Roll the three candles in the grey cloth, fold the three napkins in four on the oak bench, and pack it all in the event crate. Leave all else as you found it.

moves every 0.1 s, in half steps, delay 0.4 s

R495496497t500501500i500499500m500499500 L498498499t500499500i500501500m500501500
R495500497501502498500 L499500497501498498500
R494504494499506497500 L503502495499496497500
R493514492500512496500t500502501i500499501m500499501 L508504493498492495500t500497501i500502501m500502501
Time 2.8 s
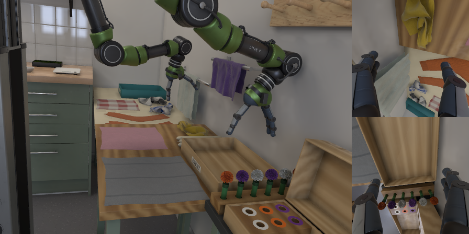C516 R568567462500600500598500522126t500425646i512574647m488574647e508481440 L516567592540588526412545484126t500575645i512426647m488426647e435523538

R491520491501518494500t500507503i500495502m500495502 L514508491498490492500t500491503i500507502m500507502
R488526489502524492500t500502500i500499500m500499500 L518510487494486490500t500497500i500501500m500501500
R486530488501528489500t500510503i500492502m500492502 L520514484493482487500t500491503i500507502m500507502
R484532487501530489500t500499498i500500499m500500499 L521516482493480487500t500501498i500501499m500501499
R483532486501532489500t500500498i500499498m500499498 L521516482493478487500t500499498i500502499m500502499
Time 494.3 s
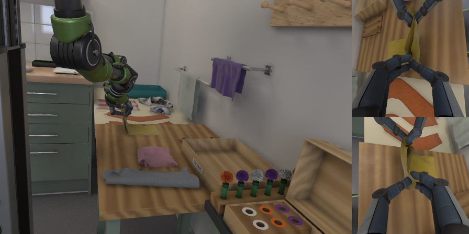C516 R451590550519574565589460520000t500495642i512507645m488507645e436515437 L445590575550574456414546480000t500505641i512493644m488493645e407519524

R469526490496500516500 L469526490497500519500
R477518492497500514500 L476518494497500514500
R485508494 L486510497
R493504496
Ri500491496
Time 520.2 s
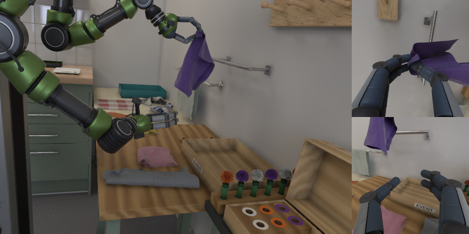C516 R501565473581488558556483419044t500469645i512530647m488530647e406509405 L521495527599512506488599497000t500505643i512493645m488493645e392512520

L469548533492506511500
L472546531492504511500
L474544527492504511500
L478544524493504510500
L480542521493504510500
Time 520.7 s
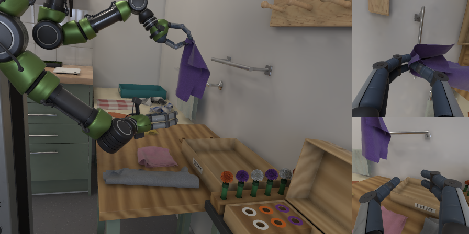C516 R501565473581488558556483419044t500469645i512530647m488530647e406509405 L513503534598519500481598494000t500505643i512493645m488493645e385511516

L481542519490504510500
L483542518488502509500
L483542518488502509500
L484544517488502509500
L488542514488502509500
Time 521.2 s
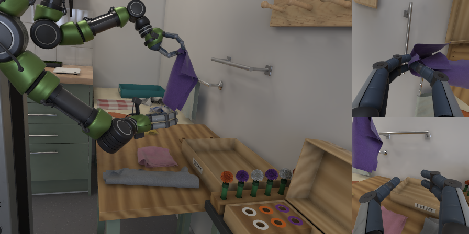C516 R501565473581488558556483419044t500469645i512530647m488530647e406509405 L508513540596527495473596489000t500505643i512493645m488493645e385510511

L490538510486502509500
L494532508489502508500
L494524506492500507500
L496516503495500504500
L499506502497500501500
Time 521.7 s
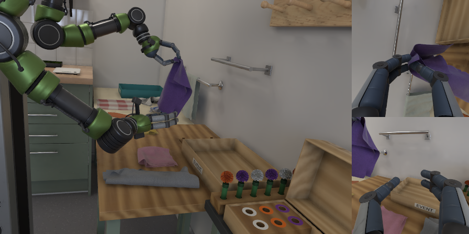C516 R501565473581488558556483419044t500469645i512530647m488530647e406509405 L504523544594533491466592481000t500505643i512493645m488493645e387510509

hold
hold
hold
hold
hold
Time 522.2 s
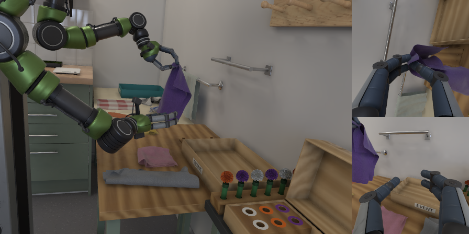C516 R501565473581488558556483419044t500469645i512530647m488530647e406509405 L503528545592536488462589476000t500505643i512493645m488493645e389511509

L499500497
hold
hold
hold
hold
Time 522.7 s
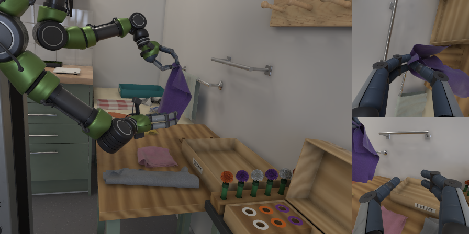C516 R501565473581488558556483419044t500469645i512530647m488530647e406509405 L504528545592536488462589476000t500505643i512493645m488493645e389511509

hold
hold
hold
hold
hold
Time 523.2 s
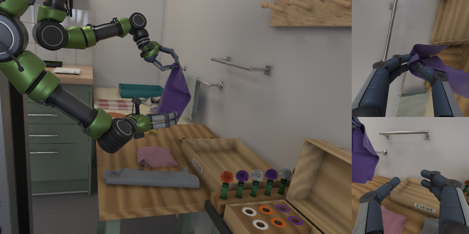C516 R501565473581488558556483419044t500469645i512530647m488530647e406509405 L504529545592536488462589476000t500505643i512493645m488493645e389511510

hold
hold
hold
hold
hold
